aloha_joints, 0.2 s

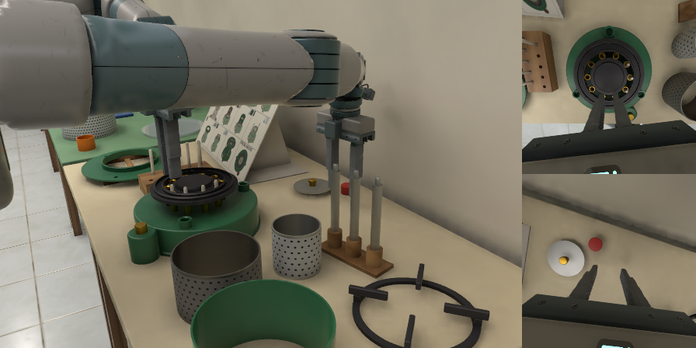R joints 83 3 -96 42 -90 80 -140, 776 -44 846, 0 0 -100, 0 -100 0, 54. L joints 95 30 -101 131 88 -81 100, 433 97 936, 0 0 -100, 0 -100 0, 19. Torso joints 709. Base. Camera 58 -743 1274, 54 76 -37, 81 -59 -5
[1.657, 0.532, -1.760, 2.284, 1.531, -1.415, 1.744, 0.15, 1.441, 0.052, -1.674, 0.735, -1.579, 1.403, -2.451, 0.42, 0.709, 0.000, 0.000, 0.000]

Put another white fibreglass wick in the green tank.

[1.668, 0.657, -1.762, 2.206, 1.554, -1.421, 1.547, 0.17, 1.441, 0.052, -1.674, 0.734, -1.579, 1.403, -2.451, 0.42, 0.709, 0.000, 0.000, 0.000]
